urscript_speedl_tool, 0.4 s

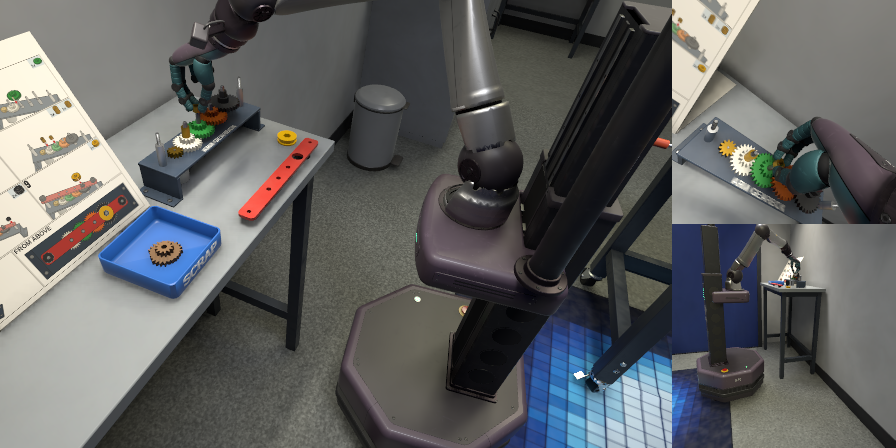R -209 413 734, 0 100 1, -92 0 39, 6, tips 15 37 124, 24 58 125, 6 57 125, -10 42 56, -22 42 51. Base. Camera 1357, 7 68 73, 99 -10 0

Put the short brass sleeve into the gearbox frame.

speedl(in_tool([-0.001, -0.001, 0.014, 0.00, 0.00, 0.00]), a=5)
rq_move(255)
set_thumb([0.000, 0.000, 0.000])
set_index([0.000, 0.000, 0.000])
set_middle([0.000, 0.000, 0.000])
set_ring([0.000, 0.000, 0.000])
set_little([0.000, 0.000, 0.000])
set_base([0.000, 0.000, 0.000])
